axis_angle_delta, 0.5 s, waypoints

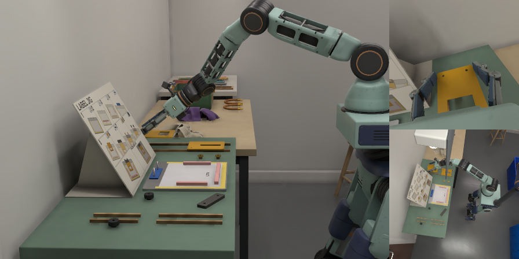R 762 -275 71, 80 -1 -60, -1 -100 0, 104. Base. Camera 424 1607 514, 8 -97 -23, -100 -7 -2

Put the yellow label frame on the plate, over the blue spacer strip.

position: -6.8 3.6 0.7; gripper: 9.4
